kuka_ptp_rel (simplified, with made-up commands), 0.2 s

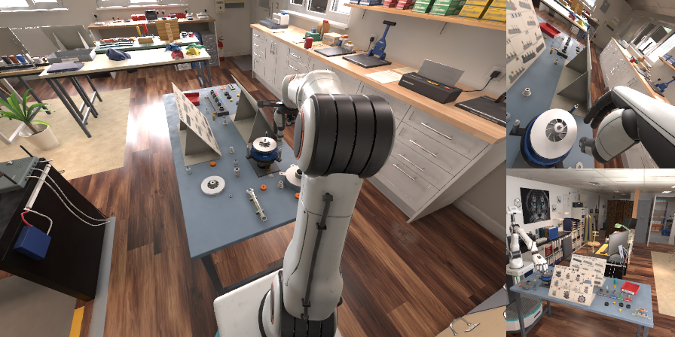R joints 26 13 97 -6 38 -16, 656 -261 178, 0 -1 -100, 92 -38 0, 30, tips 22 41 176, 33 92 178, 9 92 177, -14 57 93, -30 55 84. Torso joints 460. Base. Head -22 45. Camera 17 125 689, 66 -27 -71, -37 -93 0

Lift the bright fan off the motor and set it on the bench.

PTP_REL {A1 -0.55, A2 -0.48, A3 0.41, A4 -1.91, A5 -0.26, A6 3.17}
GRIP(31.2)
